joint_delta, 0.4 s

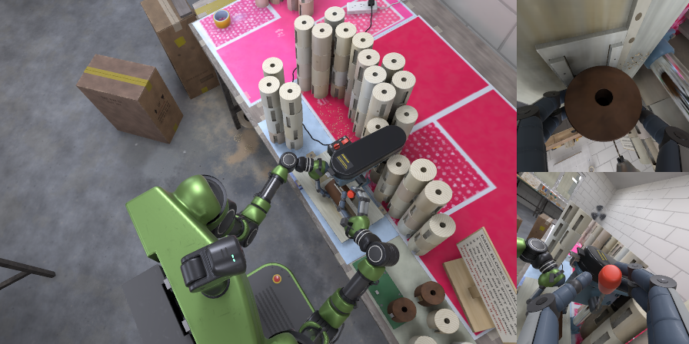R joints -16 10 118 63 -99 2, 511 117 1094, 42 91 0, 65 -30 70, 29, tips 0 -24 146, 12 23 146, -12 23 147. L joints 28 2 88 78 -63 138, 560 243 808, 30 -74 -61, 90 0 43, 74, tips 0 46 145, 12 -46 146, -12 -45 146. Torso joints 582. Base. Camera 153 -191 2319, 10 41 -91, 86 -49 -13

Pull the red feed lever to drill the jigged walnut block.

R501500500500500500499t500499500i500499500m500499500 L497499499501501501485t500468495i500526496m500527495 B500500500
